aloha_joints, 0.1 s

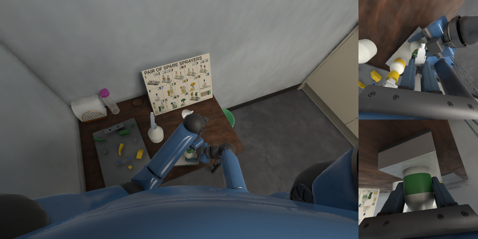R joints 9 -10 74 55 -70 -107, 365 -86 69, 19 74 -64, -97 25 0, 56. L joints -47 10 94 1 -105 170, 364 -86 215, -1 0 -100, -84 -54 1, 17. Torso joints 843. Base. Camera 95 -6 990, 47 -5 -88, -10 -100 0
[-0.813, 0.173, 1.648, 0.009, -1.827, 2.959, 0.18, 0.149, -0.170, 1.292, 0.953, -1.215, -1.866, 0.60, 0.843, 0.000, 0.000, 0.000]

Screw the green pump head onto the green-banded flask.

[-0.813, 0.177, 1.656, 0.010, -1.840, 2.959, 0.00, 0.147, -0.168, 1.288, 0.951, -1.213, -1.864, 0.49, 0.843, 0.000, 0.000, 0.000]
